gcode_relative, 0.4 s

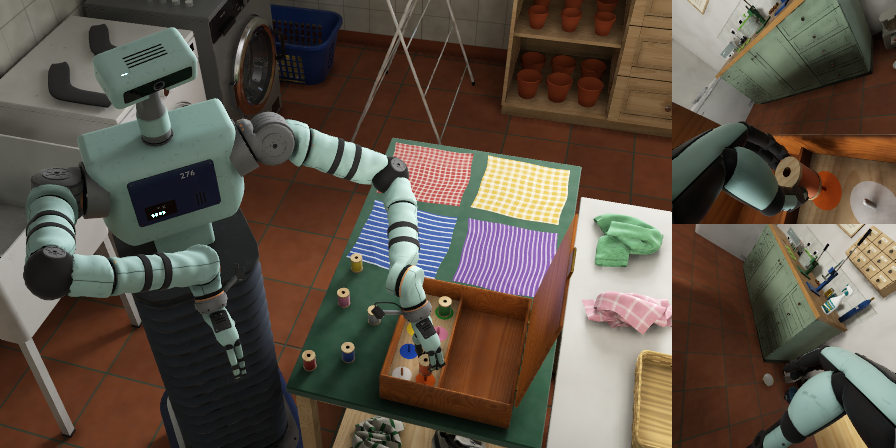R 404 4 270, 0 0 -100, 100 0 0, 81, tips 13 -10 103, 18 89 104, 3 90 105. L 482 413 109, 0 0 -100, -98 -20 0, 24, tips 13 -21 104, 18 -59 105, 3 -56 105. Base. Camera 1386 -110 1550, -68 25 -69, 39 92 -5

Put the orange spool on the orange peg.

T2 G91 G1 X0.2 Y0.2 Z-7.1 A0.0 B0.0 C0.0 S9.2
